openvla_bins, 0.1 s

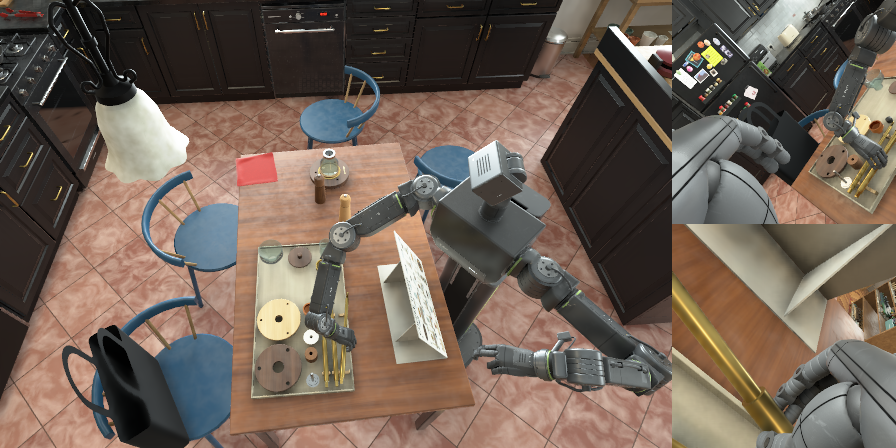R 31 433 1467, -4 67 74, 100 3 2, 14, tips 14 26 104, 17 52 105, 3 52 105, -11 50 102, -23 49 92. L 376 330 962, -24 50 83, 92 39 3, 67, tips 13 1 105, 20 -79 105, 6 -79 105, -9 -34 55, -18 -33 50. Base. Camera 1516, 0 -58 -81

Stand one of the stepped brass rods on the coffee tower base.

130 126 121 133 140 133 0 128 128 128 128 128 128 128 128 128 128 128 128 128 128 128 128 128 128 128 128 128 211 128 128 128 128 128 128 128 128 128 128 128 128 128 128 128 128 128 128
